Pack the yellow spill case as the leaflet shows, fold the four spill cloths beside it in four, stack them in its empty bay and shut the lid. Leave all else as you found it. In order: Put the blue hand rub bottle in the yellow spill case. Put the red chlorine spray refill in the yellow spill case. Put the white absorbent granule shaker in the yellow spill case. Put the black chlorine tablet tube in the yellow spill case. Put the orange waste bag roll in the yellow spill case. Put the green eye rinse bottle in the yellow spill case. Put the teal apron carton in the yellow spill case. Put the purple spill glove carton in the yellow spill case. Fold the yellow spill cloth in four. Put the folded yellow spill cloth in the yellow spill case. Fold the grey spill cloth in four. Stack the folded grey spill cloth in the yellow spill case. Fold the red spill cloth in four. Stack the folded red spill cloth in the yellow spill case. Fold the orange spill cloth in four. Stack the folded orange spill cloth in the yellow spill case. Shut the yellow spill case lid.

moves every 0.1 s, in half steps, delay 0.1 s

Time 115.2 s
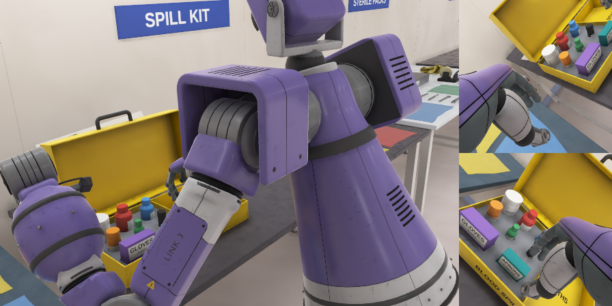C520 R469622506499600500410499545045t515517625i524577625m506577626r490540566e546578543 L413611434500600500537500407045t515483624i524423625m506422625r490460566e462607370

R581490559499480498500e623460526 L551510551500510500500
R581492559499480498500e625458516 L559514559500510500500
R580490557500480500500e624454505 L559514560500512500500
R581490559500480500500e624450495 L559512560500512500500
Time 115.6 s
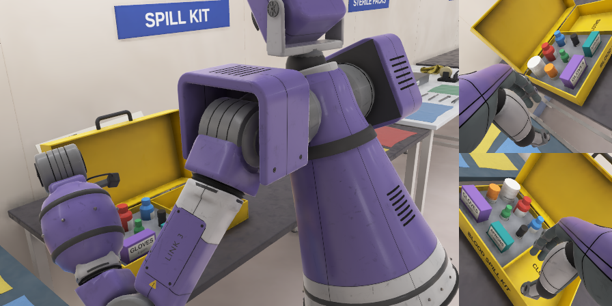C520 R486620518500600500405500531045t515517625i524577625m506577626r490540566e571570549 L424614445500600500530500405045t515483624i524423625m506423625r490460566e463609373

R574490554499482498500e608452485 L552510553500510500500
R564492547499484498500e590458480 L544510546500508500500
R551494538500488500500 L535508537502506499500
R541498531500490500500 L529508528501504497500
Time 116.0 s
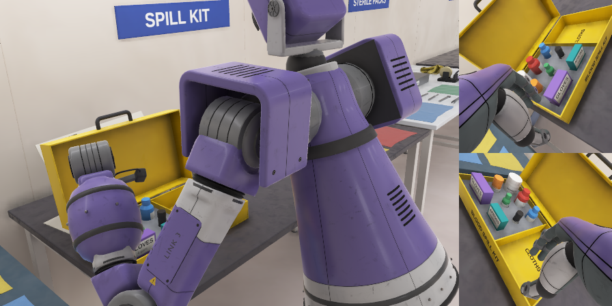C520 R501618528500600500402500518045t515517625i524577625m506577626r490540566e594560547 L434616455499600500523500403045t515483624i524423625m506423625r490460566e464612379

R528496522500492500500 L520504519500504500500
R518498516 L513504514
L505502506
R504500503
